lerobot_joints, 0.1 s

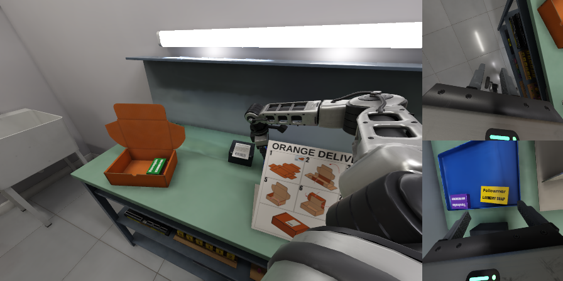R joints 102 77 -119 90 -108 90 -22, 365 -559 972, -20 -40 -89, -61 76 -21, 104. L joints 135 69 -118 135 -87 81 -117, 366 250 1126, 34 0 -94, 0 -100 0, 34. Torso joints 481. Base. Head -37 34. Camera 111 -53 1373, 66 -49 -56, -60 -80 0
{"right_j1.pos": 101.8, "right_j2.pos": 77.4, "right_j3.pos": -118.6, "right_j4.pos": 89.5, "right_j5.pos": -108.0, "right_j6.pos": 89.9, "right_j7.pos": -22.0, "right_grip.pos": 94, "left_j1.pos": 135.5, "left_j2.pos": 69.2, "left_j3.pos": -118.5, "left_j4.pos": 134.8, "left_j5.pos": -86.7, "left_j6.pos": 80.8, "left_j7.pos": -117.0, "left_grip.pos": 31, "t1.pos": 481.1, "forward.pos": 0.0, "left.pos": 0.0, "turn_left.pos": 0.0, "pan.pos": -36.6, "tilt.pos": 34.3}

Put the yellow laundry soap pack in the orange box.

{"right_j1.pos": 98.9, "right_j2.pos": 78.1, "right_j3.pos": -117.0, "right_j4.pos": 76.9, "right_j5.pos": -96.7, "right_j6.pos": 87.8, "right_j7.pos": -26.2, "right_grip.pos": 94, "left_j1.pos": 135.5, "left_j2.pos": 69.2, "left_j3.pos": -118.5, "left_j4.pos": 134.8, "left_j5.pos": -86.7, "left_j6.pos": 80.8, "left_j7.pos": -117.0, "left_grip.pos": 31, "t1.pos": 481.1, "forward.pos": 0.0, "left.pos": 0.0, "turn_left.pos": 0.0, "pan.pos": -36.6, "tilt.pos": 34.3}
